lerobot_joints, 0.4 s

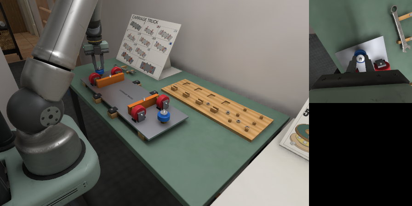R joints -19 37 44 98 -30 57 -1, 372 411 50, 0 0 -100, 97 -24 0, 24. Torso joints 476. Base. Camera 27 -465 423, 53 65 -55, 78 -62 1
{"j1.pos": -19.4, "j2.pos": 37.5, "j3.pos": 44.0, "j4.pos": 98.4, "j5.pos": -30.3, "j6.pos": 56.7, "j7.pos": -1.4, "grip.pos": 22, "t1.pos": 476.1, "forward.pos": 0.0, "left.pos": 0.0, "turn_left.pos": 0.0}

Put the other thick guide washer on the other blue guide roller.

{"j1.pos": -19.4, "j2.pos": 37.4, "j3.pos": 44.1, "j4.pos": 98.4, "j5.pos": -30.3, "j6.pos": 56.7, "j7.pos": -1.5, "grip.pos": 35, "t1.pos": 476.1, "forward.pos": 0.0, "left.pos": 0.0, "turn_left.pos": 0.0}
